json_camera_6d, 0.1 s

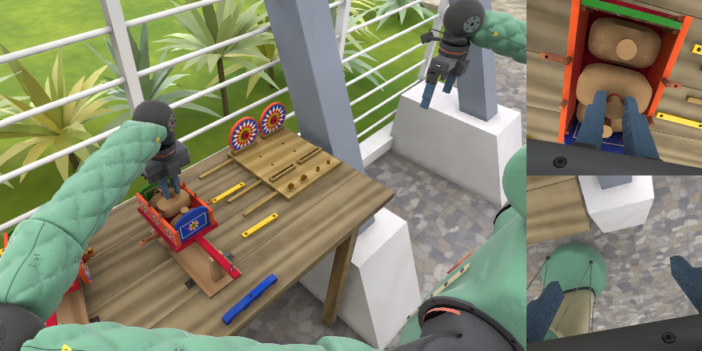R 474 -218 1031, 0 74 67, 73 -46 50, 110. L -228 39 936, 1 75 67, 73 -46 50, 18. Base. Camera 833, 0 -74 -67
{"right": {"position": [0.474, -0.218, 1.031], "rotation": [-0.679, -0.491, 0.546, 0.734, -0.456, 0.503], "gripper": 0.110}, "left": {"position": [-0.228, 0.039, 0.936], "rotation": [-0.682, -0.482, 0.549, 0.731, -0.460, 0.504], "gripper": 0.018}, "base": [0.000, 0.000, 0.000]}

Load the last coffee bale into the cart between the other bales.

{"right": {"position": [0.474, -0.217, 1.031], "rotation": [-0.679, -0.491, 0.546, 0.734, -0.456, 0.503], "gripper": 0.110}, "left": {"position": [-0.228, 0.055, 0.950], "rotation": [-0.682, -0.483, 0.549, 0.731, -0.460, 0.504], "gripper": 0.000}, "base": [0.000, 0.000, 0.000]}
